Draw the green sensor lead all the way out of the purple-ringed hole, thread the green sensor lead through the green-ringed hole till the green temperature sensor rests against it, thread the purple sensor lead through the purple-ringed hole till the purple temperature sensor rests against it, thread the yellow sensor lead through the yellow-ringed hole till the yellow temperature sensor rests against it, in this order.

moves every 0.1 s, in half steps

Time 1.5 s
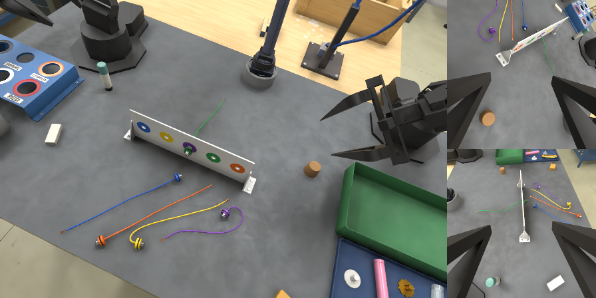C557 R445570354571564470461500408066 L564591318430571507467460586066

R502492498496500500468 L496484498498500504460
R506500494494496502500 L490484498494506504460
R516514488492490504500 L478486500488516506460
R534536474486476508500 L456490498476536508500
R552556458478460512500 L430492498462558510500
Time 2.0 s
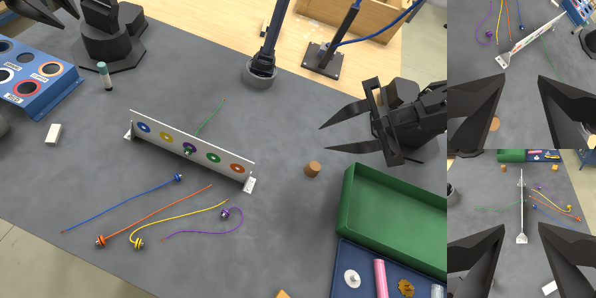C557 R447574351571564472468494405034 L561592317431572509478467592031

R568568440468448516500 L410498496450576514500
R578572424460438516500 L394504496442590518500
R586574416456434516500 L388508494438596524500
R586574412454432512500 L384512496438600528500
R588574408454432510500 L384514496438600534500
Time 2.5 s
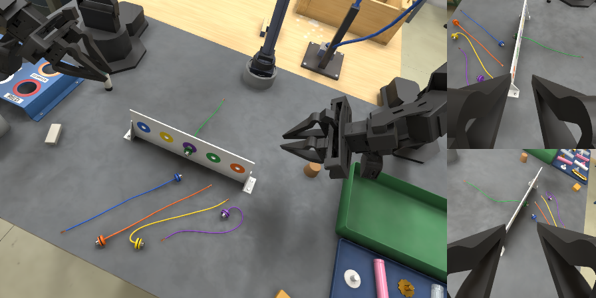C557 R462590337573567487513467406034 L542597316434571525542508590022

R586578408454430506500 L384516496440600538500
R588578408454430504500 L386518496440598542500
R588578408454430500500 L388518496442598546500
R590576414454430496500 L390520498442596552500
R592578424454432492500 L394520498446592554500
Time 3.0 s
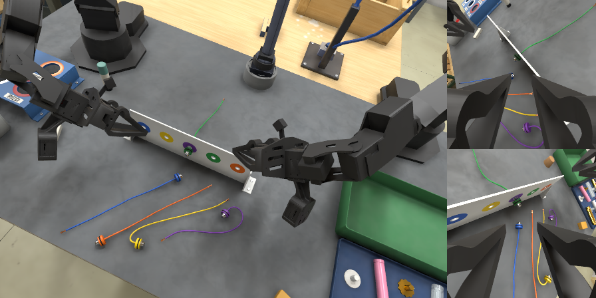C557 R478609321574567504555444438034 L521606314438566542578554532022

R586572444456436490500 L402518498452584554500
R578566464460444488500 L414512500458572550500
R562550484470458490500 L434504500468556542500
R544534496478472492500 L452494502476540534500
R528516498486484494500 L468484504486524524500
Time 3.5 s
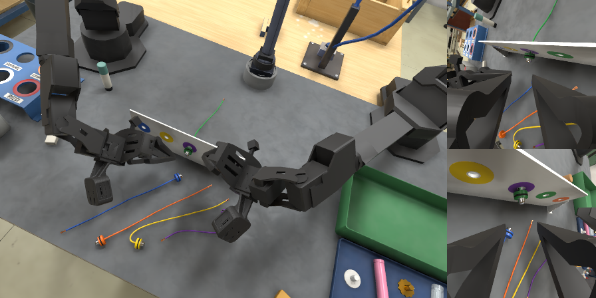C557 R490623318574565516567431471034 L508613313441561553564575485022

hold
L488472506496506510500
R508486492 L490470506496504508500
hold
hold
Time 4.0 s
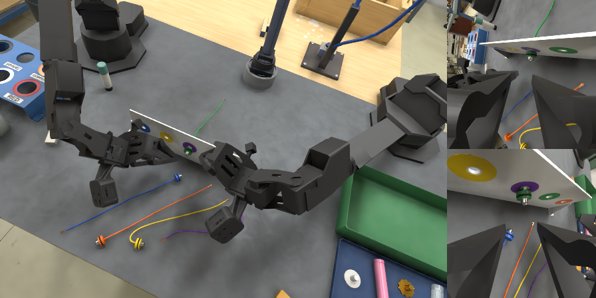C557 R491624318574565517567431472034 L507613313441560554562576482022

R514482500494498498500
R524478510
R538480522492496498500
R550484534
R552484534492496496500
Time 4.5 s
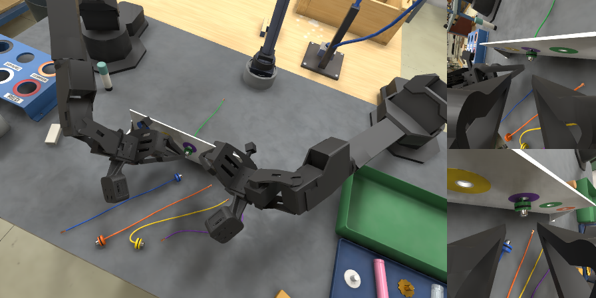C557 R496626321574565517567431473034 L507613313441560554562576482022

R544484528
R530482518
R518478506
hold
hold
R506472496492500496479
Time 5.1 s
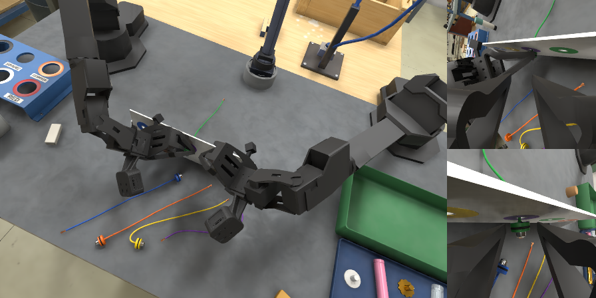C557 R500628325574565518567431474034 L507613313441560554562577482022

hold
hold
R506472496
hold
hold
R496476480496500498500
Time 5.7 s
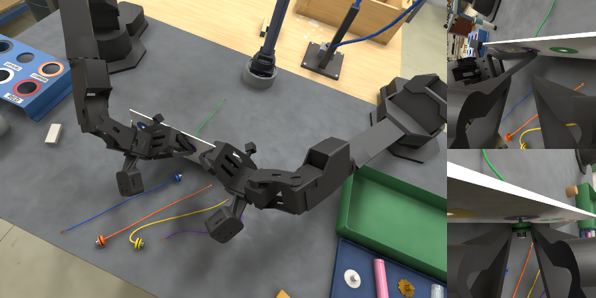C557 R500628325574565518567430474019 L507613313441560554562577482022

R486478462496502500490
R474470434494502500500
R464462410490504498500 L492476506
R458444398480500496500 L486484510496500504500
R458428394470498496500 L478496516
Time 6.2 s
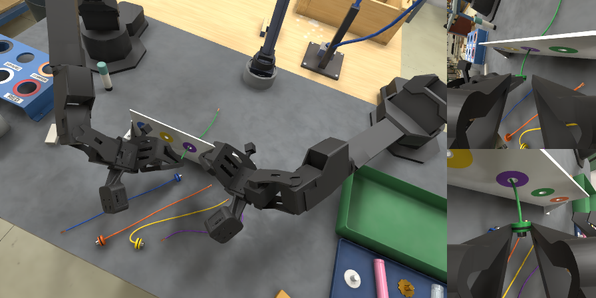C557 R495623313574565515567429477019 L506614313441561554562576481022

R458416394462498496500 L468510526496500502500
R458406396456496496500 L462520534
R458402398454496496500 L464516534
R458402402456498496500 L470506528496502504500
R462412412464500496500 L478492518
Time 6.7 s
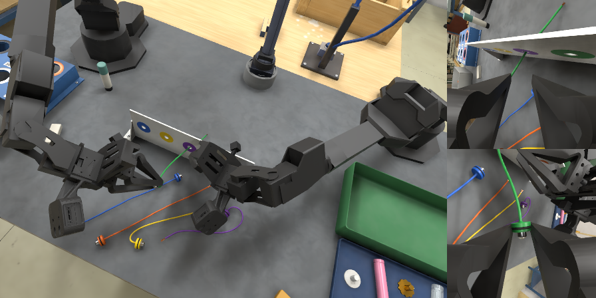C557 R487609294575566500566425497019 L501622318443562553563575480022

R468422424474500496500
R476438440482500498500 L490474502
R482450456
R488462470
hold
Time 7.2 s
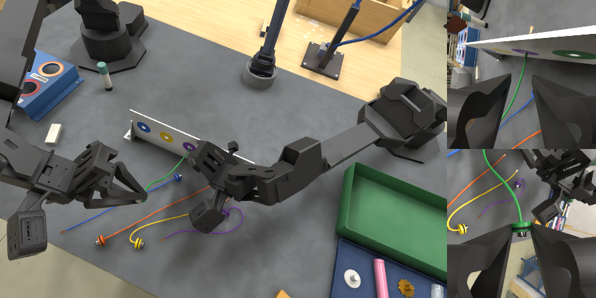C557 R483602285576565495565424503019 L501622319443563553563575480022

hold
hold
hold
hold
hold
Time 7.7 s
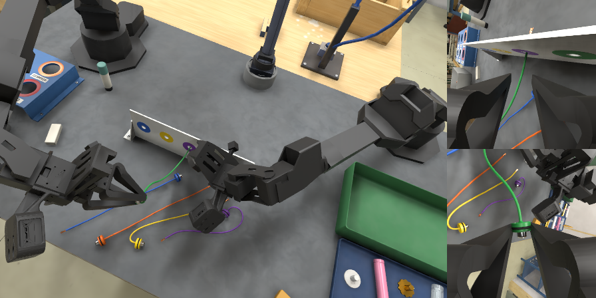C557 R483602285576565495565424503019 L501622319443563553563575480022

L490462508488502508500
L488456516480504508500
L482460526472508508500
L476456536470510510500
L472472536476508508500
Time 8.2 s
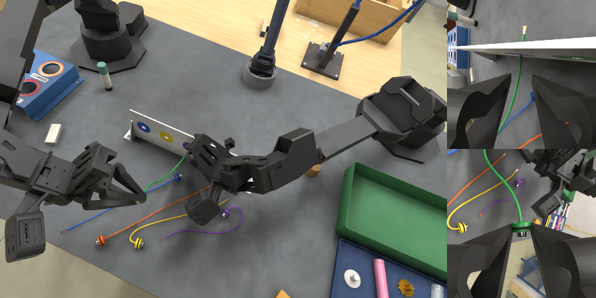C557 R483602285576565495565424503019 L499625321445569547563571470022

L474486528
L480484516492502506500
hold
hold
hold
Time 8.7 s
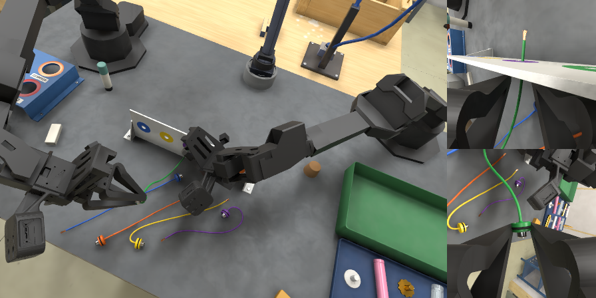C557 R483602285576565495565424503019 L497627324446571545563570466022

L492472500498500506478
hold
hold
hold
hold
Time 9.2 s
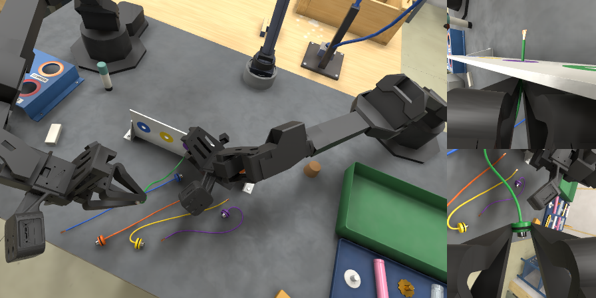C557 R483602285576565495565424503019 L497627324446571545563570466000

hold
hold
hold
R500478502500510502507 L492472490498498508500
R500484510506520506500 L490472480496498510500
R498506520518542512500 L488470474494496512500
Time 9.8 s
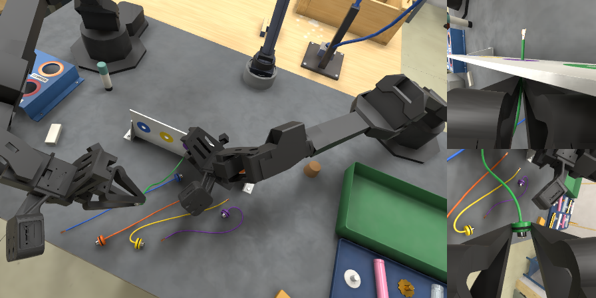C557 R482605285574567494567426494019 L497627324445571545562570466000

R496520528524562518500 L488470468494496514500
R492542534530582522500 L488468468494496514500
R486558536532594522500 L488468472494496514500
R482566534526598518500 L490468478
R482568530520594512500 L490468482
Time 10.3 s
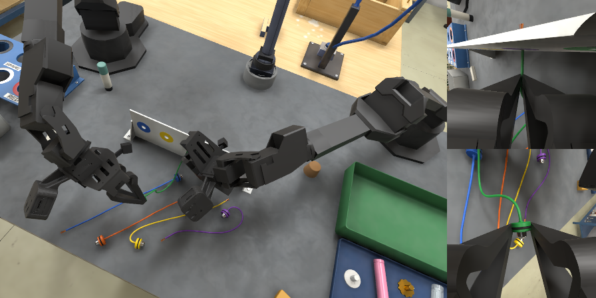C557 R479621292553581475555445437019 L496627321442569543560572465000

R488574524512574508500
R494574516506552504500
R498558508500528502500
R500542502498514502500
R502524500
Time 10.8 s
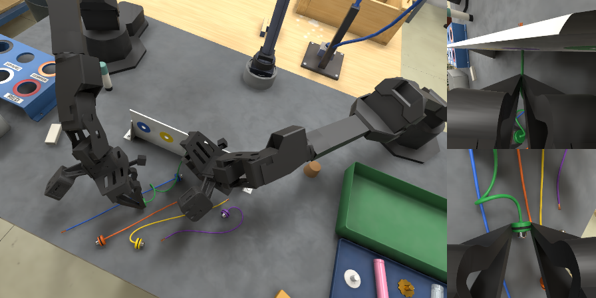C557 R477636295541585466536451421019 L496627321442569543560572465000

hold
hold
hold
hold
L494466482
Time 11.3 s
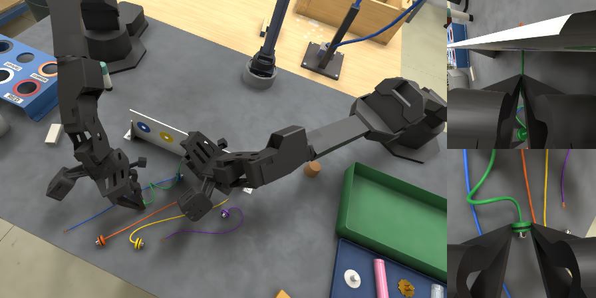C557 R477637295540585465535451420019 L496627321442569543560572465000

L494452480496496510500
L494438476494496514500
L494434472
L494430470492494516500
hold
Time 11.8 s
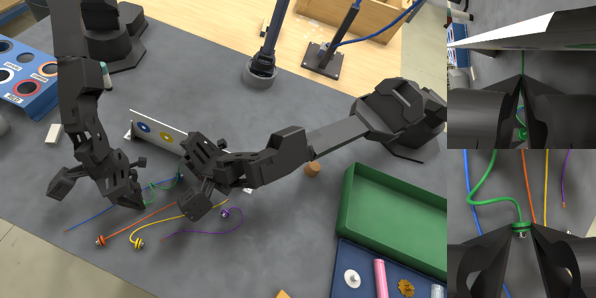C557 R477637295540585465535451420019 L495627321441569542559572464000

hold
hold
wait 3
L494430468494494514500
L494428464494492514500
L494428458494490516500
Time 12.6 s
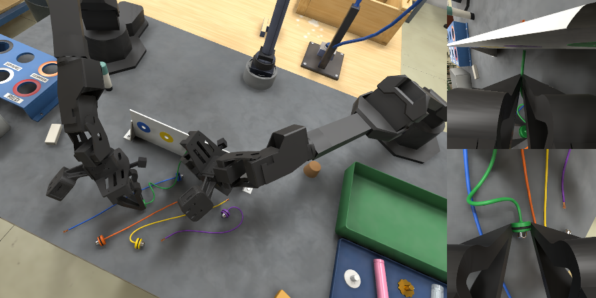C557 R477637295540585466535451420019 L495627320440568541559573464000

L492426452492490516500
L492426446492488518500
L492426442490488518500
L492428442490488518500
L490428458492490518500
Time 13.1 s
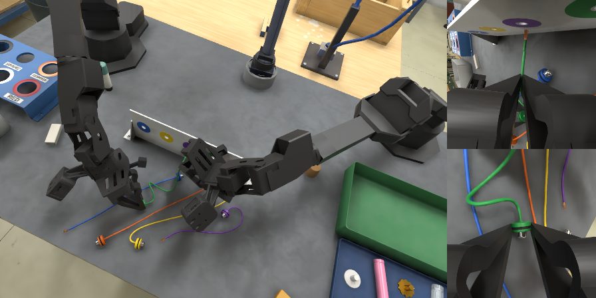C557 R477637295540585466535451420019 L495626314436567537558574467000

L486428472490492516500
L486428476492494516500
hold
hold
L492434484
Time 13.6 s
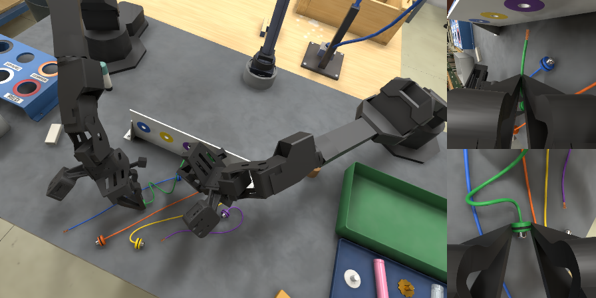C557 R477637295540585466535451420019 L494625311433566534557575467000

hold
hold
hold
hold
hold
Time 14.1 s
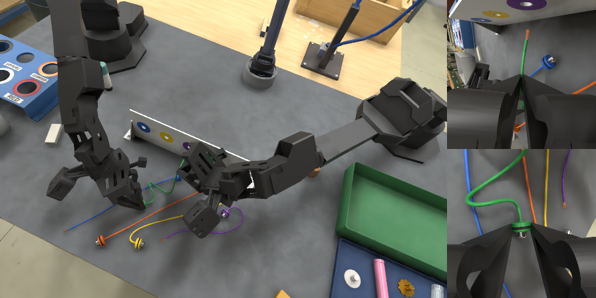C557 R477637295540585466535451420019 L494624311433566533557575467000

hold
R506490496498500498513
hold
R506490498498498500500
hold
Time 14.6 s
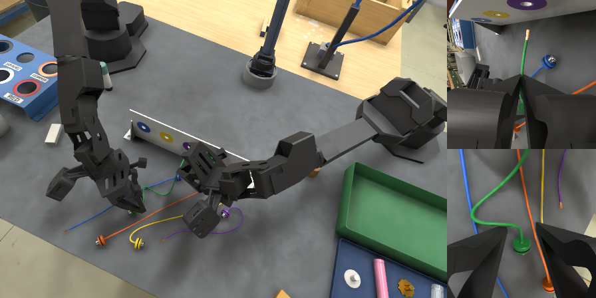C557 R477637295541584465534450420031 L494624311433566533557575467000

hold
R496476504498498500500 L502442482498498510500
R488452508496500500500 L514444472504498510500
R488418518492500502500 L534448460516500508500
R494382526488498504500 L554450448528500508500
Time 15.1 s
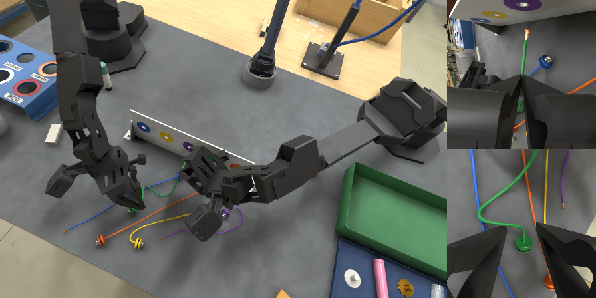C557 R476635297540585466536451420032 L496625310433565536557576469000

R512358536478492508500 L566450450534500508500
R538350548472486514500 L566452460534500508500
R560350558468480518500 L548452488524502508500
R572352562466478522500 L522450518514504510500
R574358566464476526500 L502448530
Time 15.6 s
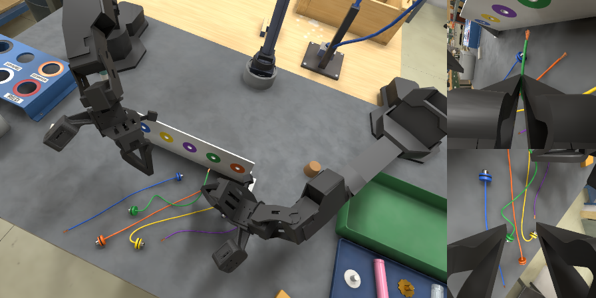C557 R482612306535583457546445430032 L508627304434556549558580487000

R576366570460476528500 L492444526
R584396578458474532500
R592434584454472536500
R596490586456470538500
R596542580460470538500
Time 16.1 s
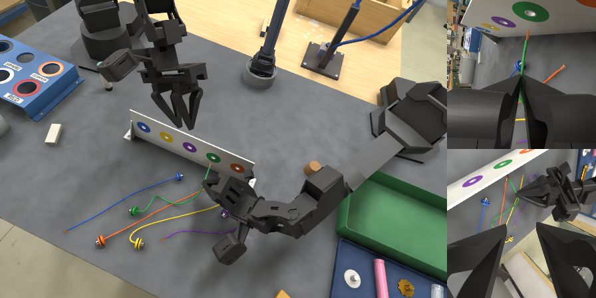C557 R499598321524578443568444452032 L508628307434555551558581488000

R588574572464472536500
R582594564468474534500
R568594550470476532500
R554586530474478530500
R528564504478482526500
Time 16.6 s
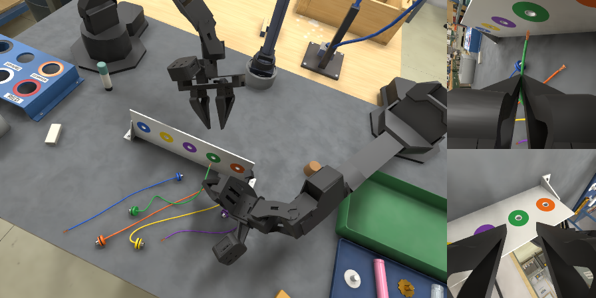C557 R514616334517570431585454474032 L508628307434555551558581488000

R508542482484488518500
R496518476488494510500
hold
R494496488496500502500
hold
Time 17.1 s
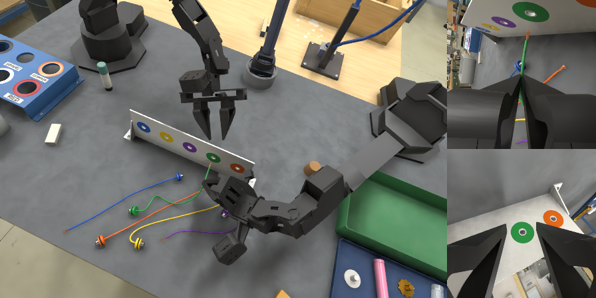C557 R515622331515567427590460481032 L508628307434555551558581488000

hold
L494442506
L496442512
L496440514
L494440516
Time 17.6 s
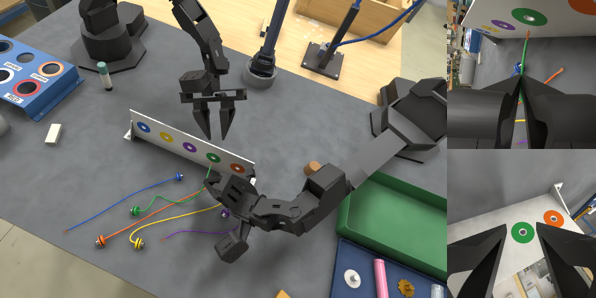C557 R515622331514567427590460481032 L509627308434555551558581488000

hold
hold
hold
hold
hold
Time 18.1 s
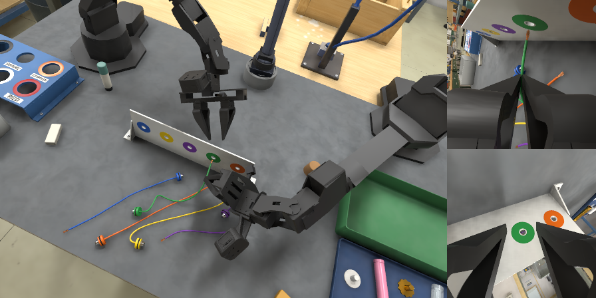C557 R515622331514567427590460481032 L509627309434555551558581488000

hold
hold
hold
hold
hold
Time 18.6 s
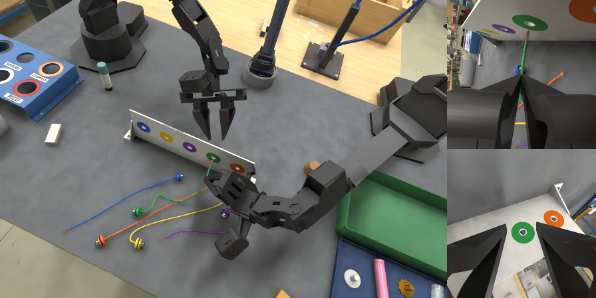C557 R515622332514567427590460481032 L509627309434555551558581488000

hold
hold
hold
L492444506
L494444508
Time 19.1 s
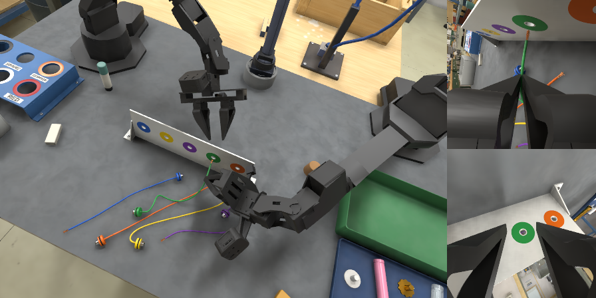C557 R515622332514567427590460481032 L509627309434555551558581488000

L496444512
L496444514
L494446516
L494446514
hold
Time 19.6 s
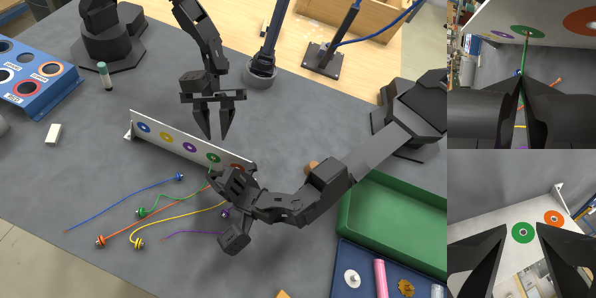C557 R515622332514567427590460481032 L510627311434555551558581488000

L492446508
hold
hold
hold
L494446510
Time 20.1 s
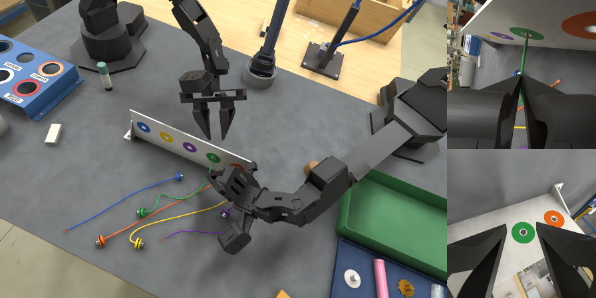C557 R515622332514567427590460481032 L510627311434555551558581488000

L498448514
L498458522498504506500
L496468526502508504500
L494468528502510504500
L494468528504512502500
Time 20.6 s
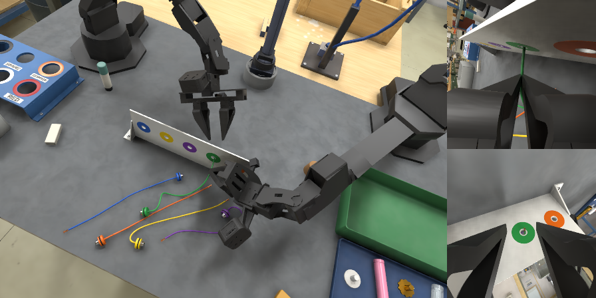C557 R515622332514567427590460481032 L511627315436555554558580487000

L492470524502510504500
L492472518502508504500
L492476512
hold
L490474504
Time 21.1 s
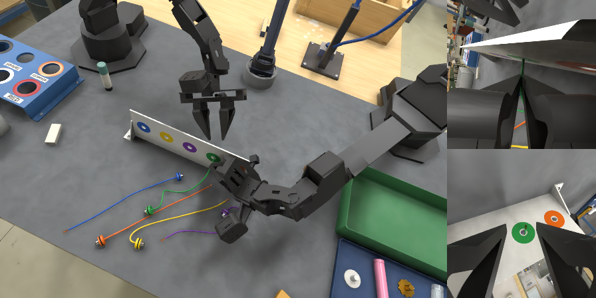C557 R514622332514567427590460481032 L512627317439554557558580487000

hold
R500492494
hold
R502490490498504496486
R506486478498510488500
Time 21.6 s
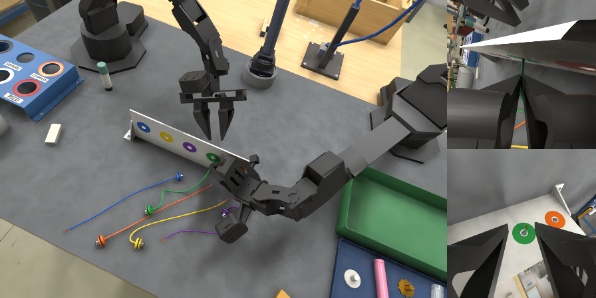C557 R514623332514567427590460481024 L512627317439554557558580487000

R508486462500516478500
R510488446500522472500
R510492442500520474500
R510496450498514482500
R510494462
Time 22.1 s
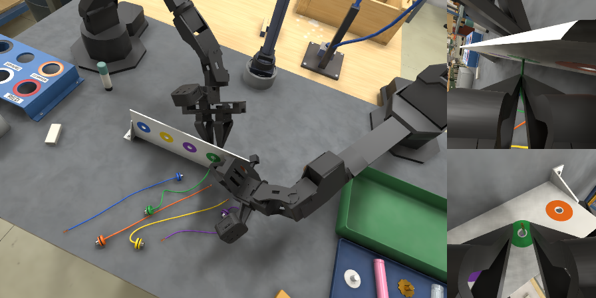C557 R515625324514567427581450469018 L512627317439554557558580486000

R510490474
hold
hold
hold
R508480488496500494482
